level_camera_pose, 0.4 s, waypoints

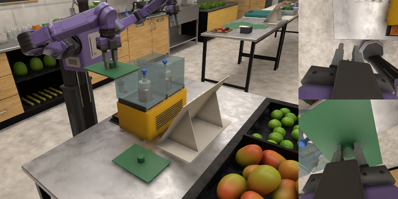R -182 331 1015, -1 100 0, -82 0 -58, 31. L 170 292 1727, 19 96 -22, -75 0 -66, 26. Base. Camera 718, -2 45 89, 100 4 0
R454583504499600500418500442031 L543573682519596478425500434026 B500500500

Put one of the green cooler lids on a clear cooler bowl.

R480579526500600501419501441000
